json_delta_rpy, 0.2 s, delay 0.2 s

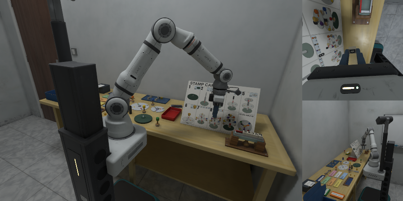R 373 -426 139, -1 2 -100, -98 -19 0, 23. Base. Camera -461 -494 518, 81 46 -37, 50 -86 1

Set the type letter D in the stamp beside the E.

{"arm": {"position": {"x": -7.8, "y": -37.8, "z": -4.7}, "rotation": {"roll": -0.2, "pitch": 0.2, "yaw": -2.1}, "grip": 0.00}}
